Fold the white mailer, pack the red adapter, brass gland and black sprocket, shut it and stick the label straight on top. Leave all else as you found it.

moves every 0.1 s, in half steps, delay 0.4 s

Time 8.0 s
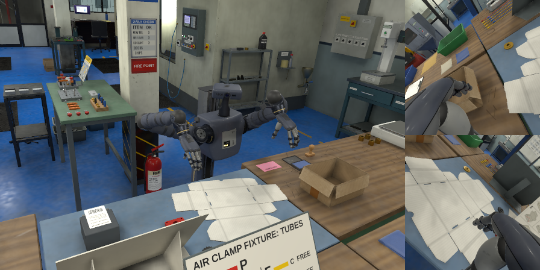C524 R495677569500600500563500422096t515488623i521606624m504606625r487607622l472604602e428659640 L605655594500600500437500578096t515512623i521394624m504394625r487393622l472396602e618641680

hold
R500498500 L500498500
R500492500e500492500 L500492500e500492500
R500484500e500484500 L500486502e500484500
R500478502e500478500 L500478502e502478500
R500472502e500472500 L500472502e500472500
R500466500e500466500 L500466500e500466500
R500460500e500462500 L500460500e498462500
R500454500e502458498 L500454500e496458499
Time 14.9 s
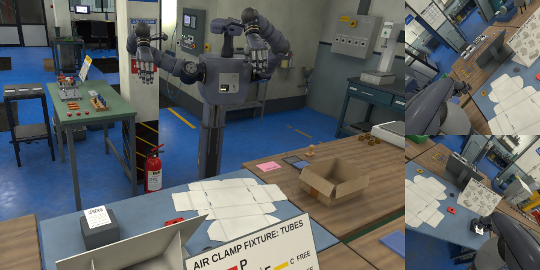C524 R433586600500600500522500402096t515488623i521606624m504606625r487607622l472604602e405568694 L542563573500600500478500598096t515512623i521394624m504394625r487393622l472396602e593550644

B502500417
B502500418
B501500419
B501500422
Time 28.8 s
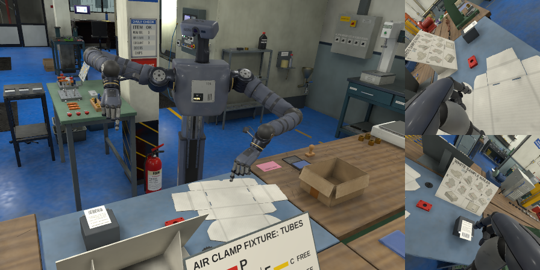C524 R420625539500600499525499403057t515497625i516595627m506543573r490540565l479539559e367578626 L549676541500600500581500559058t515503626i515404627m506456574r490460566l478461560e619631615

R566574502498496500500t500502499i500503498m500500501r500501500l501500500 L495516495500504500500t500498500i500501500m500500501r500499500l500500501
R567570506i500501498m500500501 L495516495500504500500t500495501i501505501m500500499r500500499l500500499
R566564511498496500500r500500501 L495516495500504500500t500501499i500498499m500500501r500500501l500500501
R566558514t500502499i500499498 L495516495500504500500t500498499i500501499
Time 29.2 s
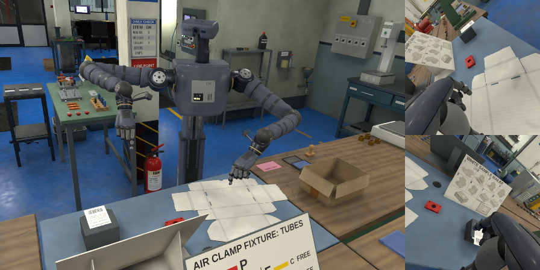C524 R434644537501600498528498404055t515498625i515592627m506543574r490540566l478539560e366597613 L548679540500600500583500556057t515502625i515405626m506456574r490460566l479461559e617632614

R567554518498496498500t500505498i500501499 L495516497500504500500
R568552522t500506495i500498496 L495516497500504500500t500497499i500503497
R567552525498496500500i500497495 L495518495498504500500t500495496i500505497
R569552526t500504494i500495493 L495516495498504500500t500492500i500508501m500500498r500500498l500500499
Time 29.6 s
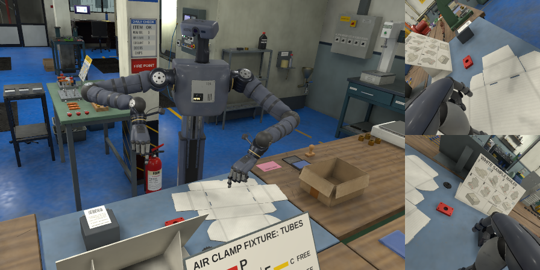C524 R449659538501600497530497405052t515500624i515590626m506544574r490541566l479539560e372619604 L546683538500600500584500554051t516498625i515409626m506456574r490460566l479461559e615634613

R571550528498496500500t500504500i500495499m500500499 L495516495500504500500t500500499i500500499m500500499r500500499l501500500
R572548532t500509499i500491498m500500497r500500498l500500498 L495516495500504500500t500499495i500503492m500500501
R571546534498498498500t500502495i500498494m500500499r500499500l499500500 L495516495500504500500t500500493i500500492m500500501r500500501
R571544536498496498500t500502497i500499499r500500499l500500499 L495516495500504500500t499498493i499502492
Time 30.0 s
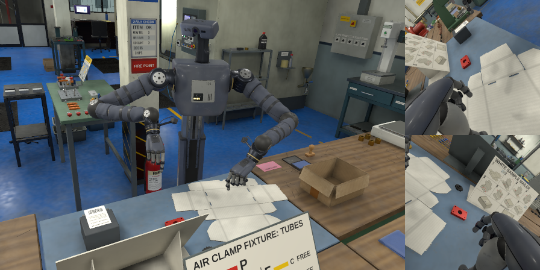C524 R464671543502600495533495406044t515507620i516587622m506544574r490541566l479539560e382636600 L545687537500600500586500551044t516494622i515413623m506456574r490460567l479461560e613636612

R574544539t500496498i500505498m500500502r500500501l500500501 L493516495500504500500t499496493i499502496
R575540543500496500500t500502493i500498493 L495516495500504500500t500495499i500505499m500500499r500500499l500500499
R575536545i500498492 L495516495500504500500t500499498i501502497m501500500r500500499l499500500
R576534547498496500500t500503493i500497493e565546507 L495516495500504500500t501496493i501503493m500500501r500499500
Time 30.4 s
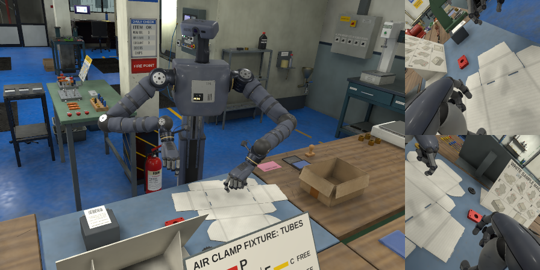C524 R479682550502600494534494406034t515513616i516580616m506544573r490540565l478539559e394651599 L544690536500600500588500548040t516491617i515416617m506457574r490460566l479461560e611637610

R577530553498496498500t500502498i500498498e565542509 L495516497500504500500m500500501r500500501
R575526556498496498500t500503500i500495498m500500499r500500499l501500499 L495516495500504500500i500503496l501500500
R576524559t501502499i501498499m501500500r499500500l501500500 L493516495500504500500t500497498i500503499
R576520561500496500500t501504498i501497499m500500501r500500501 L495514495500504500500t500497500i500504500m500500499r500500499l501500499
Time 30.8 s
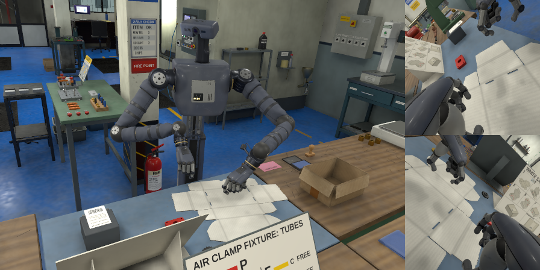C524 R498691561502600494537493408032t515515608i516580610m506544574r490540566l478539560e409663600 L543694535500600500589500545033t516487612i516421611m507456574r490460566l478461560e608639609

R577516565500496500500i501496499m500500501r500500501 L495514495500504500500t500498500i500502501l500499500
R563510554t500504499i500496500e561522516 L495512497t500497500i500502500
R533504528i500497499m500500499r500500499l500500499 L498506498498502500500t501493498i501506498m500500497r500500498l500500498
Rt500501500i500499500l499500500 Lt500499499i500502499m500500501r500500501l500501500
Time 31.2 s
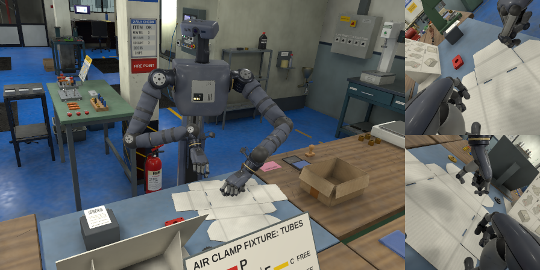C524 R512696572503600493539492408028t516517608i516576608m507544574r490540566l479539559e425672604 L542698534500600500590500543028t516483607i516424607m506456575r490460567l479461560e606640608

R498500500500498498500t500501500i500497499l500500499 L498500498500500500500t501496499i501505499m500500499r500500499l500500499
Rt501500500i500500501l500500501 L498500500t500503501i499497501m500500502r500500501l500500501
R500498500500500500500r500500501l501500500 Lt500502501
R500498500 Lr500500501
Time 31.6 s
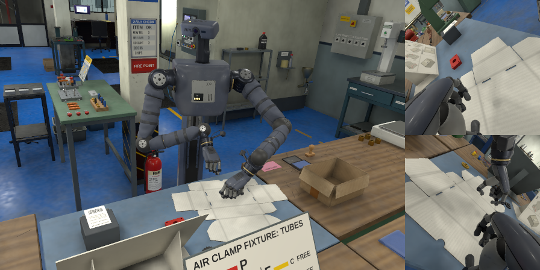C524 R523698581503600492540492409022t516521606i517572607m506544574r490540566l479539559e433675606 L541700533500600500591500541020t516478606i517429606m506456573r490460565l479461559e605641607

R500500500i500501500
R498518502 L500512502
R495550507 L499536506
R494560509 L498552509
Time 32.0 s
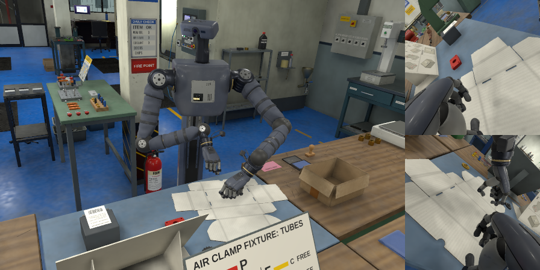C524 R523698581504600492541492409021t517522606i517572608m506544574r490540566l479539560e433675606 L541700533500600500591500541023t516479606i517427607m506456574r490460566l478461559e605641607

R497536507 L498554509e489516504
L499550504
L500546502
L500532500
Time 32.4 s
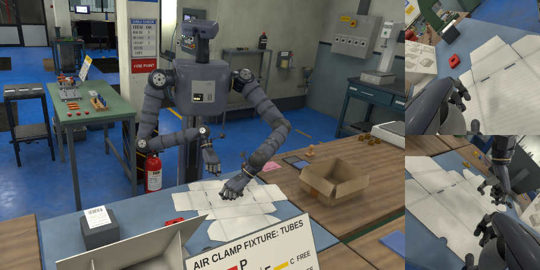C524 R522705582503600493541492409022t517522606i517572608m506544574r490540566l479539559e430675609 L541705534500600500591500541023t516480606i516426607m506456574r490460566l478461559e603644608

L503532503
R501502494500500500500 Li500500502
R501502494
Lt500501502
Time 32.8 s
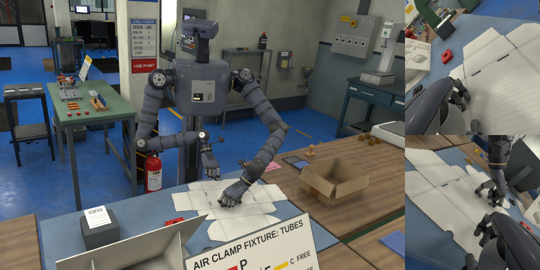C524 R522707583504600492541491409022t517522606i517572608m506544574r490540566l479539559e430675610 L541712534500600499591501541023t517480606i517427606m506456574r490460566l478461559e601646608

R501506494 L503534503i499499503
R500516492 L501540504
R501522487 L503544503
R502526481 L503544503
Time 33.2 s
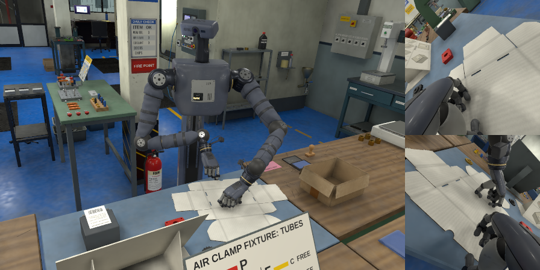C524 R522707583504600492541491409022t517522606i517572608m506544574r490540566l479539559e430675610 L541712534500600499591500541023t517479605i517427606m506456574r490460566l478461559e601646608

R505522476 Li499498504
R505512474e503496485 Lt499500503
R506504472
R506502470 L501544506t499500503
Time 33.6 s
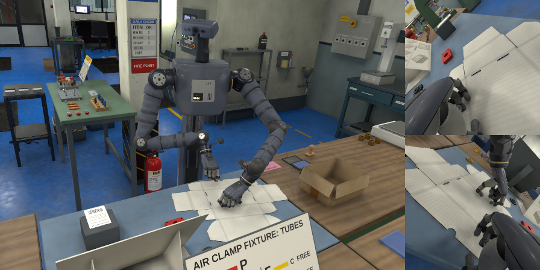C524 R522710582504600492541491409022t517522606i517572608m506544574r490540566l479539559e430675610 L541712534500600498591501541023t517480606i517427606m506456574r490460566l478461559e601646608

R506502472 L502544508i499497505
R506504472
R506504472t499504499
Rt498505498 Li499496505
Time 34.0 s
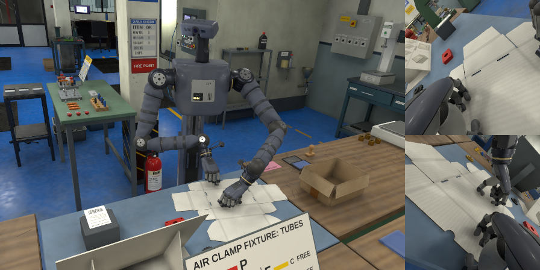C524 R523712579504600492541491409023t517520607i517572608m506544574r490540566l479539559e430674607 L540712534500600498591501541023t517480606i517428606m506456574r490460566l478461559e601646608

R503504477t498507497
R504504479t498509497 Li499495505
R504500479t498510496 Lt500499503
R504498479t498511496 Li499494504
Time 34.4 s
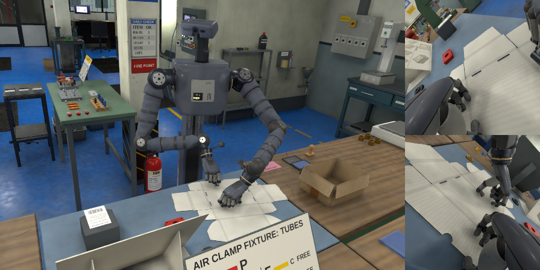C524 R523712578504600493541492409027t518516608i517572608m506544574r490540566l479539559e431674607 L540712534500600498591501542023t516480606i517428607m506456574r490460566l478461559e601646608

R503496477t498512495
R503494477t498512494
R505490476t498513494
R505488476t498512494 Li498494504
R505488474 L500546510
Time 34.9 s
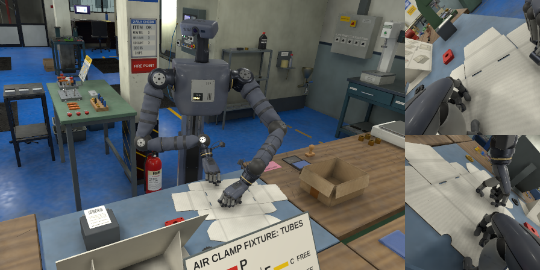C524 R523711578503600493541492409027t518516608i517572608m506544574r490540566l479539559e431674607 L540712534499600498591502542023t516480606i517428607m506456574r490460566l478461559e601646609

R504488472t498511494 Li499494505
R506486472
R506486472 Li499494505
R506484470 Lt502500504
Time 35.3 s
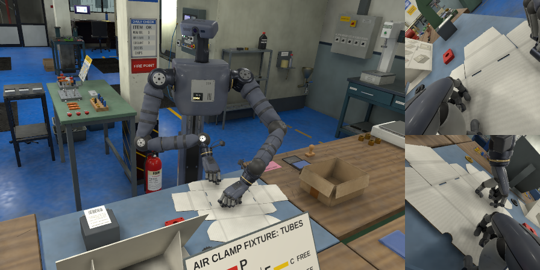C524 R523709578503600493541492409025t518518608i517572608m506544574r490540566l479539559e431674607 L541712534499600498591502542023t516479606i517427607m506456574r490460566l478461559e601646609

R507484468t497510494
R507486466 Lt503501504
R507488466 Lt503501503
R503492475t497509494i500502500 Lt504501503
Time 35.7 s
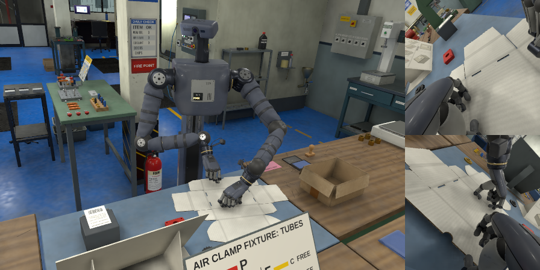C524 R524707577503600493541492409024t518519607i517572608m506544574r490540566l479539559e432674606 L541712534499600498591502542023t515479606i516427607m506456574r490460566l478461559e601646609

R498496492
R495508507t496505496i499503500e493502506 Lt505502503i499494504
R494526518t497500499 L501546512505502497500
R494538520498500500500t501494504i500500499 L501546512
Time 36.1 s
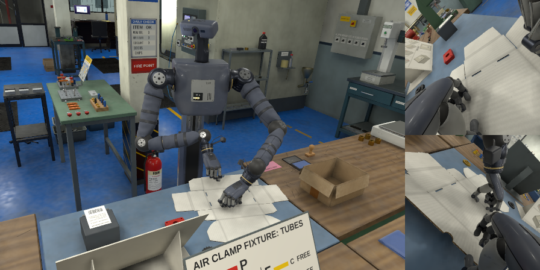C524 R524703576504600492541491409022t517521606i517573608m506544574r490540566l479539559e432674605 L541712534499600497591502542022t515479607i516426608m506456574r490460566l478461559e601646609

R496540511493500497500t502493504i500499500 Li498493505
R502532498493500495500 Lt505501503i498492505
R504518483495500497500t501497501
R505506476
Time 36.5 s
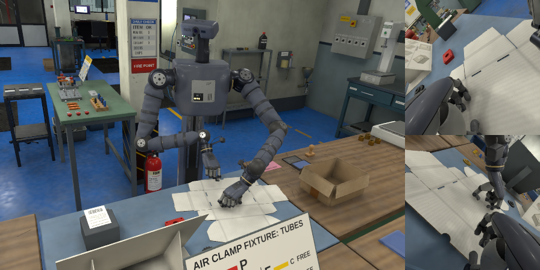C524 R523708580504600491541490409020t514525603i516575608m506544574r490540566l479539559e431675608 L540712534500600498591501541023t515480606i517427607m506456574r490460566l478461559e601646608

R505502476
R504500479 Lt506501503
R503496483t501500500 Li498491505
R503492485
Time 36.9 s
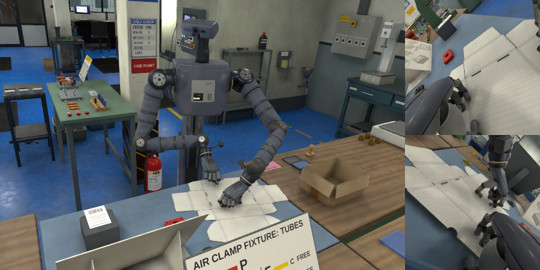C524 R523711578506599486541485410025t516519606i516574608m506544574r490540566l479539559e429675609 L540712534499600498591501541023t515480606i517427607m506456574r490460566l478461559e601646608

R503486485t500502500
R503480485
R503478483e504494483 Lt507501503
R504476481t499503499
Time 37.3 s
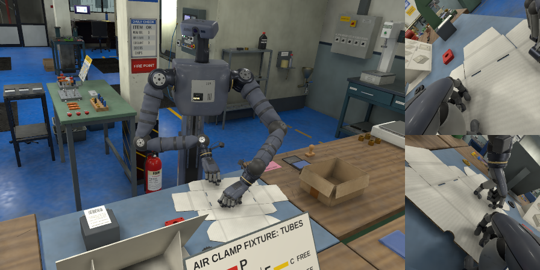C524 R524710577506599487541486410026t518518607i516574608m506544574r490540566l479539559e430675608 L540712534499600498591501541023t515480606i517427607m506456574r490460566l478461559e601646608

R505474476
R506472472t499504498 Li498490505
R507472468
R509474465t499505498 Li498490506
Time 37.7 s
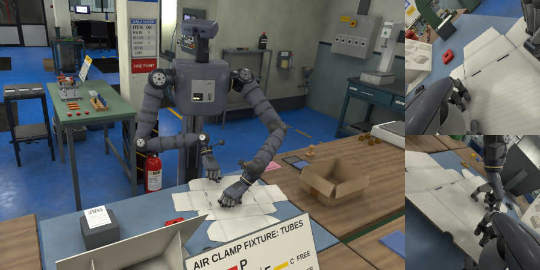C524 R524706576506599487541486410027t518517607i516574608m506544574r490540566l479539559e431674606 L540712534499600498591501541023t516480606i517427607m506456574r490460566l478461559e601646608

R508478461
R507484466t499503499
hold
hold
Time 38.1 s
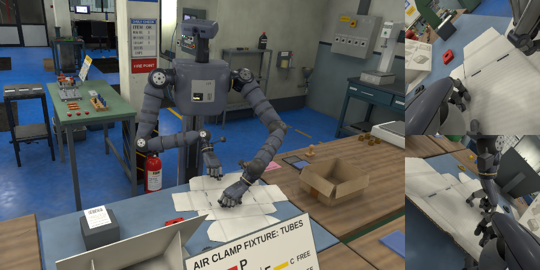C524 R525700571506599487541485410025t517519606i516574608m506544574r490540566l479539559e433673602 L540712534499600498591502541023t516479606i517427607m506456574r490460566l478461559e601646608

R502502491
hold
R503500477495502497500t499501500i500498499r500500499
R508500451484506493500t500503500i501495499m500500498r500500498l500500499 Li498489506
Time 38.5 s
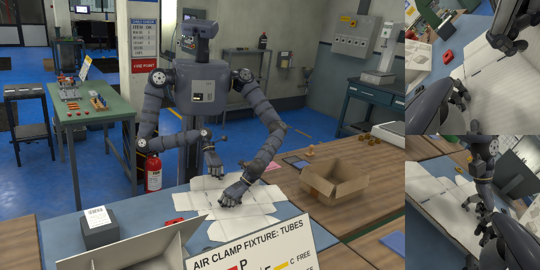C524 R526697568506599487541485410024t517520606i516574608m506544574r490540566l479539559e434672600 L540712534499600498591502541023t516479606i517427607m506456574r490460566l478461559e601646608

R509502435478508490500t500506500i501493498m500500497r500500497l500500497
R506504433480508492500t501510498i502491497m500500497r500500497e498494488
R501514438485508495500t501509498i501494498m500500497r500500497l501501497e499494488
R498526441487508495500t500508498i501496499m500500497r500500497l501501498e501498494
R497536449489508494500t499501500i499503501m500500497r500500497l501501498e500502502
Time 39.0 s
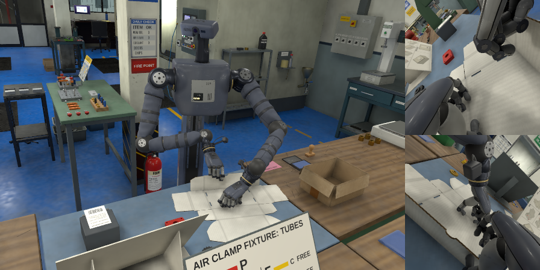C524 R527697561509597477537475410021t517520606i517570607m506544572r490540565l479539558e434672600 L541712534499600498591502541023t516479606i517427607m506456574r490460566l478461559e601646608

R497544458487508495500t499501501i499501502m500500497r500500497l500500498e502504510
R496542470489508496500t500501501i500500501r500501498l500501499e502506512
Rt500503503i500497500m500500499
R495526477t500502504i501496499r500502500
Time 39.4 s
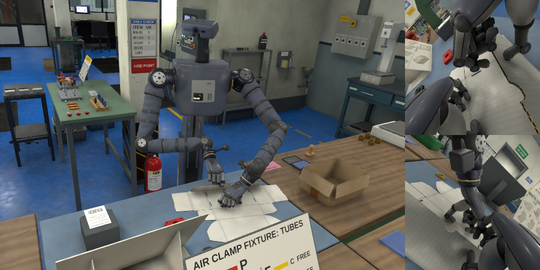C524 R528701550512593466530464412011t518528604i518564605m506544568r490540561l479540555e434672599 L541712534499600498591502541023t516479606i517427607m506456574r490460566l478461559e601646608

Rt499502504i500496499 Lt505503502
Rt500503503i501496499
Rt499497505i499504502m500500506r499500504l500499504 Lt504504502i498491505
Rt499495506
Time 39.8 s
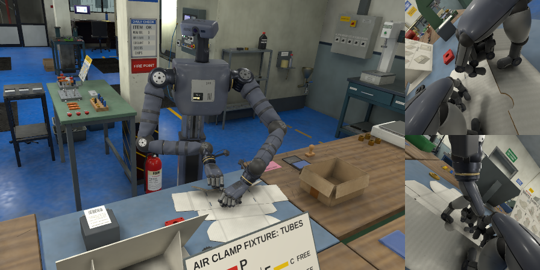C524 R528703549513591461527459413008t518530601i518563606m506544567r490541559l479541554e435672600 L541712534499600497591502542022t517478607i516426608m506456574r490460566l478461559e601646609

Rt498494507m500500506
Rt499494507r500500502l500500502
Rt498494507m500500502r500500502
Rt498494507 Lt503504502
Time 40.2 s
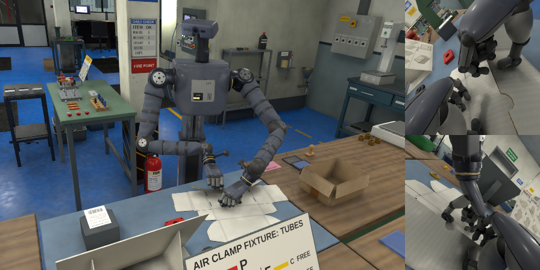C524 R528703549513591461527459413008t518531601i518564607m506543571r490541563l479540557e435672600 L541712534499600497591502542023t517479606i516426608m506456574r490460566l478461559e601646609

Rt498494508r500499501l500499501
Rr500499501 Lt503505503i498491505
Rt498495508
Rt498494509l501500500
